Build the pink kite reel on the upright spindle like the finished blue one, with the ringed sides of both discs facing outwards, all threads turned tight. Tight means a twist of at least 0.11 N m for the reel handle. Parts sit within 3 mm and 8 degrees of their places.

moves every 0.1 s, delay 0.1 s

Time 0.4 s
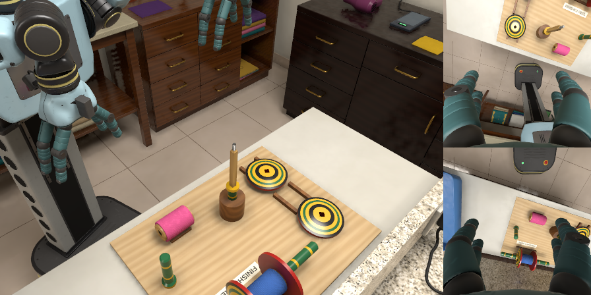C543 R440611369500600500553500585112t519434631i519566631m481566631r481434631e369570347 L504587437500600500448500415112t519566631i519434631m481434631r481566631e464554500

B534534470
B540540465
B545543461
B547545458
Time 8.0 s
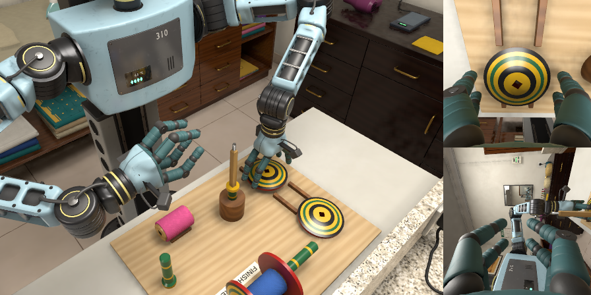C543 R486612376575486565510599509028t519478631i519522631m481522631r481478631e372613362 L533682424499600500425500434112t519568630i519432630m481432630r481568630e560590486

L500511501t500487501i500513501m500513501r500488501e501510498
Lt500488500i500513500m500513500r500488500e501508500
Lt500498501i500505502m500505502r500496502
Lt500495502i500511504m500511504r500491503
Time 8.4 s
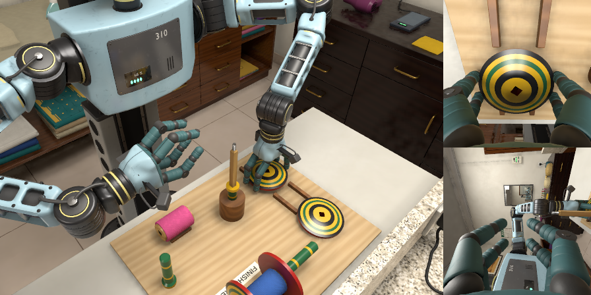C543 R486612376575486565510599509028t519478631i519522631m481522631r481478631e372613362 L533685424500600500425500434105t519559630i519438629m481438629r481560630e561593485

Lt500491503i500517505m500517505r500485504
hold
Li500516504m500516504
L499495501
L499485502
L499473501500499500500
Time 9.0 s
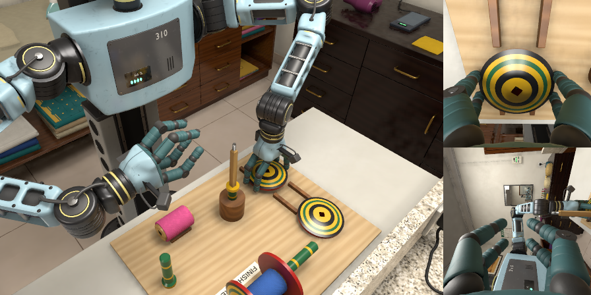C543 R486612376575486565510599509028t519478631i519522631m481522631r481478631e372613362 L533685424500600500425500434105t519560631i519439631m481439631r481560631e561593485

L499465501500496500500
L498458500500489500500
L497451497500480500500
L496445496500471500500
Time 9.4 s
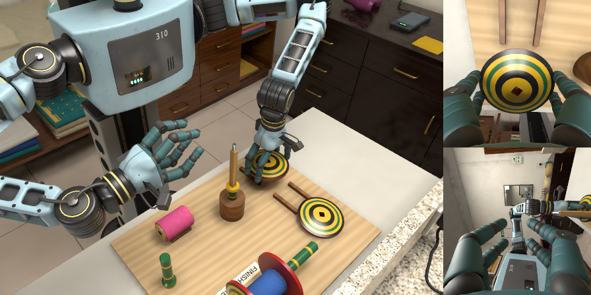C543 R486612376575486565510599509028t519478631i519522631m481522631r481478631e372613362 L532673424500600500430500429105t519560631i519439631m481439631r481560631e561589488

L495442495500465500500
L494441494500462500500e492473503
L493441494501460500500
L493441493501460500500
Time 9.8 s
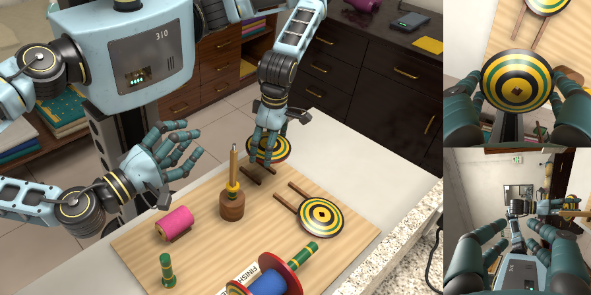C543 R486612376575486565510599509028t519478631i519522631m481522631r481478631e372613362 L531655421500600499461499408105t519560631i519439631m481439631r481561631e559582491

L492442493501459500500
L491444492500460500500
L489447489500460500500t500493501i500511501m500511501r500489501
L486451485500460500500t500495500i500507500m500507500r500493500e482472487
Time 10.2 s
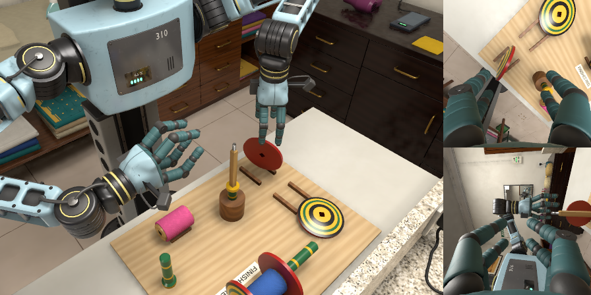C543 R486612376575486565510599509028t519478631i519522631m481522631r481478631e372613362 L529637419500600500506500400082t519551633i519453634m481453634r481547634e556574490

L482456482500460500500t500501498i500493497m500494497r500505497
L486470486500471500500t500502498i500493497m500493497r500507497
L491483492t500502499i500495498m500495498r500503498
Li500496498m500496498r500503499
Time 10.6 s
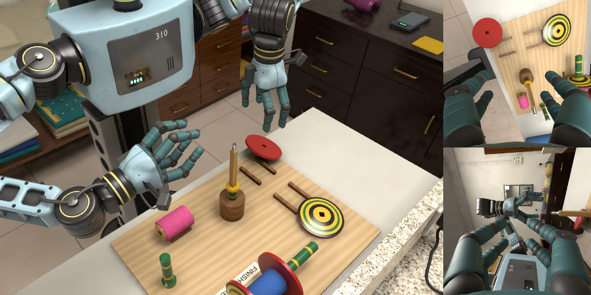C543 R486612376575486565510599509028t519478631i519522631m481522631r481478631e372613362 L524624413500600500544500410084t519550631i519450632m481451632r481549632e550565486

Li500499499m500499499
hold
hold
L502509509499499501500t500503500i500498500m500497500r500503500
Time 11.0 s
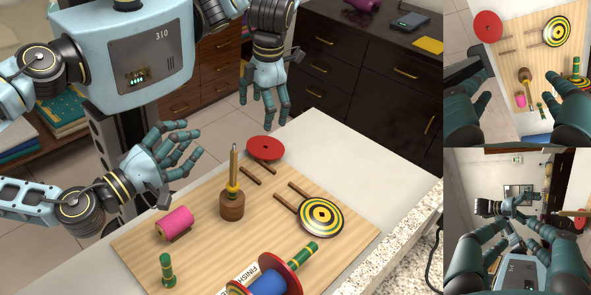C543 R486612376575486565510599509028t519478631i519522631m481522631r481478631e372613362 L524623413500600500546500411085t519550631i519449631m481449631r481550631e549564485

L505521518499498503500t500515500i500486500m500485500r500515500
L509536530498496504500t500517499i500483499m500483499r500518499
L513546539498495506500
L514553546497494506500
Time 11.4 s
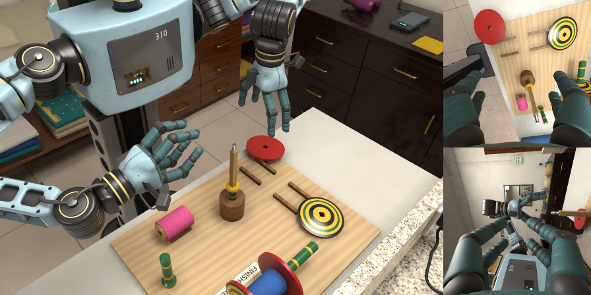C543 R486612376575486565510599509028t519478631i519522631m481522631r481478631e372613362 L525630418497600498549500413112t519565631i519436631m481436631r481564631e552567490

L514557548497493505500t500502499
L513558549497492504500
L512558549498492503500
L511557548498491502500e503550551
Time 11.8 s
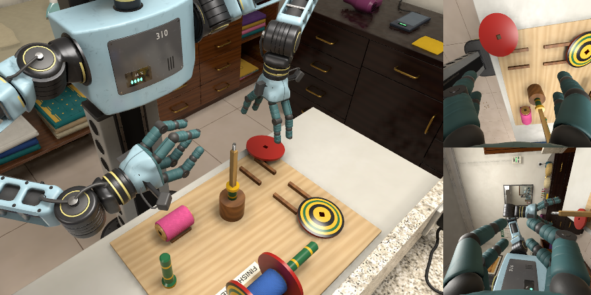C543 R486612376575486565510599509028t519478631i519522631m481522631r481478631e372613362 L530648433492600494556500417112t519568630i519432630m481432630r481569630e558579506

L511555546499491501500e498553551
L510548541499491500500e493548547
L509539533500493499500e491536536
L505525522500495499500e492521522
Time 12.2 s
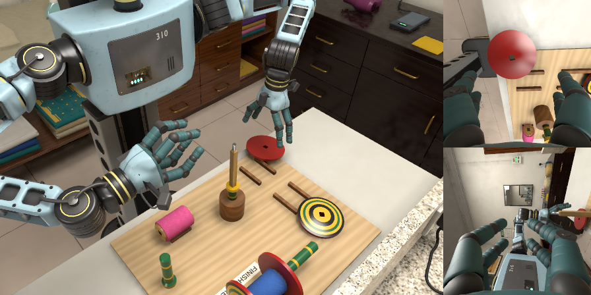C543 R486612376575486565510599509028t519478631i519522631m481522631r481478631e372613362 L533666447491599492563499423112t519568630i519432630m481432630r481569630e558595523

Le496510510
hold
hold
hold
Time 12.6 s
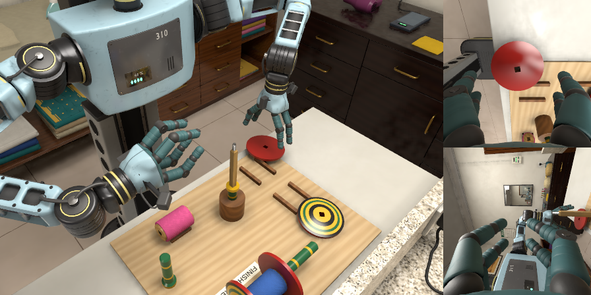C543 R486612376575486565510599509028t519478631i519522631m481522631r481478631e372613362 L534670451492599491566499425112t519568630i519432630m481432630r481569630e556600529

hold
L500510501
L501522501501500500500
Re501501500 L501531500e504508491
L501534500
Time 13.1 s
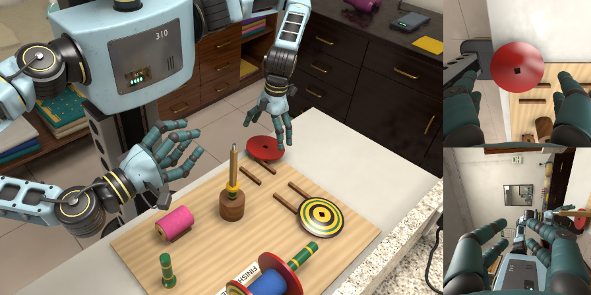C543 R486612376575486565510599509028t519478631i519522631m481522631r481478631e372613362 L534673451492599492566499425112t519568630i519432630m481432630r481569630e556601528

L500531501
L499525501
L499516501
hold
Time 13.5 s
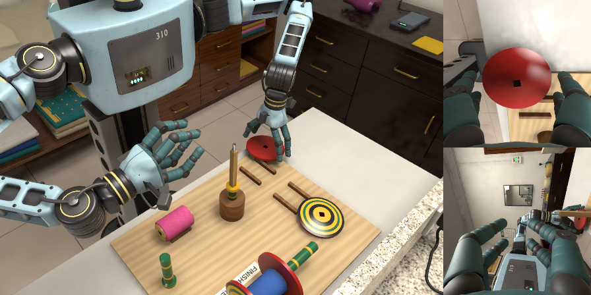C543 R486612376575486565510599509028t519478631i519522631m481522631r481478631e372613362 L535683451491599493566500425112t519568630i519432630m481432630r481569630e558603525

hold
hold
L499500501
Lt500488501i500512501m500512501r500486501
hold
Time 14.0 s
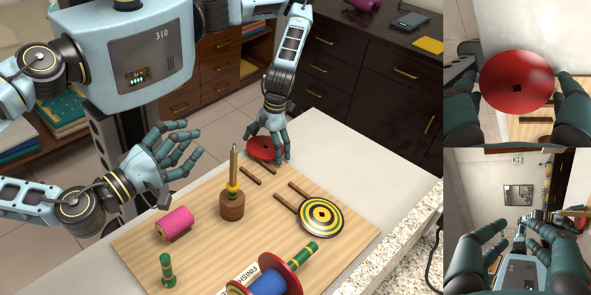C543 R486612376575486565510599509028t519478631i519522631m481522631r481478631e372613362 L535685451492599493566500425112t519568630i519432630m481432630r481569630e558604525

L500500501t500488501i500513501m500513501r500487501
Lt500499501i500503501m500504501r500498501
Lt500495502i500509503m500510503r500493503
Lt500491503i500515505m500515505r500486505
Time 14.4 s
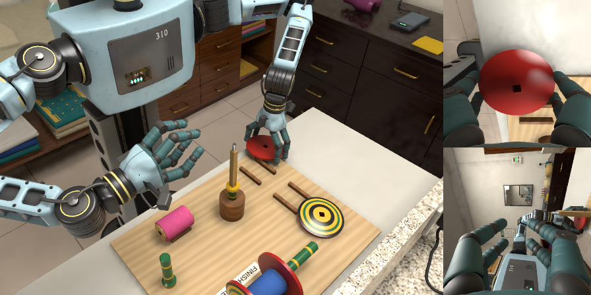C543 R486612376575486565510599509028t519478631i519522631m481522631r481478631e372613362 L535686451492599492566500425106t519560630i519438630m481438630r481561630e558604525

Lt500489502i500516504m500516504r500484504
L499500500
hold
hold
L499490501
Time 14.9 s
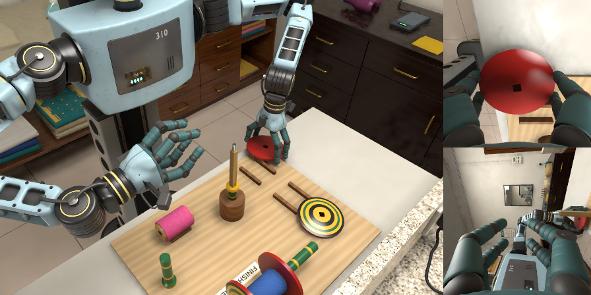C543 R486612376575486565510599509028t519478631i519522631m481522631r481478631e372613362 L535686451492599492566500425105t519560631i519439631m481439631r481561631e558604525

L499479500
L499469499
L498464497
L494458491500501499500
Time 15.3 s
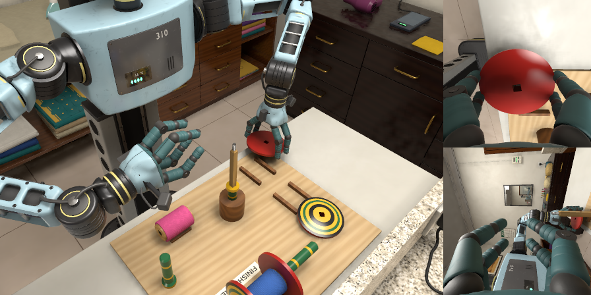C543 R486612376575486565510599509028t519478631i519522631m481522631r481478631e372613362 L535679451492599492566500425105t519560631i519439631m481439631r481561631e557603526

L491452484501502499500
L488446477501503499500e508476471
L486442472501504498500
L484439470501504498500
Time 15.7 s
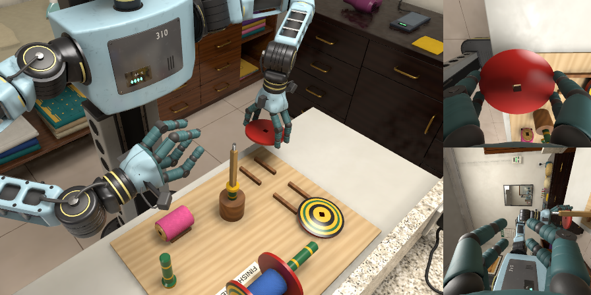C543 R486612376575486565510599509028t519478631i519522631m481522631r481478631e372613362 L532664446493600493564499423105t519560631i519439631m481439631r481561631e558599523

L483438470501504498500
L483438470502504499500
L483439469501504499500
L482440466501504499500e493464456
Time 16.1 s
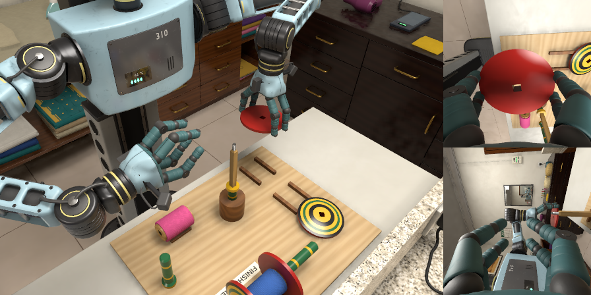C543 R486612376575486565510599509028t519478631i519522631m481522631r481478631e372613362 L528644436495600495561499421105t519560631i519439631m481439631r481561631e560589510

L481442464501504498500
L479445460501504498500
L477450457501504498500
L476456454501504499500
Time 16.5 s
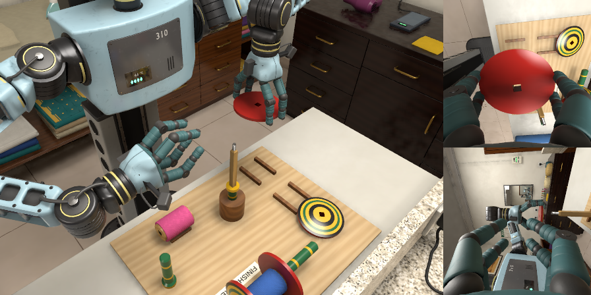C543 R486612376575486565510599509028t519478631i519522631m481522631r481478631e372613362 L522626423497600497557499418105t519560631i519439631m481439631r481561631e558577496

L475462452501504499500
L473468449501504498500
L473474448500504498500
L475480452500503498500
